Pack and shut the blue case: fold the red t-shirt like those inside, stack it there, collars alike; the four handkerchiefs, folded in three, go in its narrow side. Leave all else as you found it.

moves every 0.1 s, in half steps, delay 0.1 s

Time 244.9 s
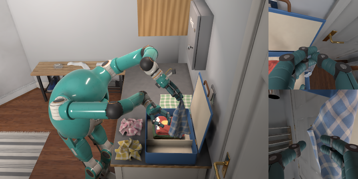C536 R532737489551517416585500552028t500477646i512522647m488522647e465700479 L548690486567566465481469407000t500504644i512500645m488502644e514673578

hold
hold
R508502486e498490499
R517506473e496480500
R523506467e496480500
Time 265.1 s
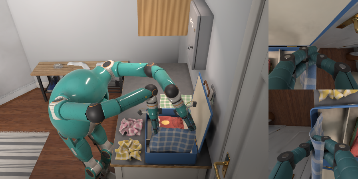C536 R518740478509596474507526596000t500496647i512507648m488506647e448683456 L566734475547582468486471405000t500503644i512500646m488502644e518696565

R500528512 L501530510
R499522522 L502524522
R500522530502500501500 L503522531500500500500
R500528532 L504528534502500501500
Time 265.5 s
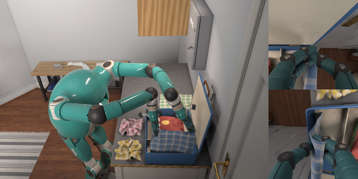C536 R518746481509596474507526596000t500496647i512507648m488506647e450686456 L567740477547582469486472405000t500503644i512500646m488502644e520699567

R502532533503500499500e515508515 L504532534503498499500
R502532533503500499500 L504532534503498499500
R499530534503500499500 L504532534504500500500
R499530534503500499500 L502530533
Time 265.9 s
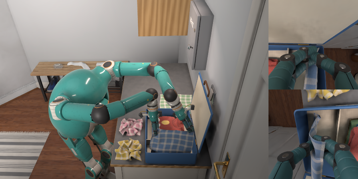C536 R519752487509597475507524597000t500496647i512507648m488506647e453688459 L567747484548583471487474404000t500503644i512500646m488502644e524701575

R500530532503500499500 L504530534503498499500
R501530535504500500500 L504530534503498499500
R501530535 L504532534
R500528532503500499500 L503530531502498501500
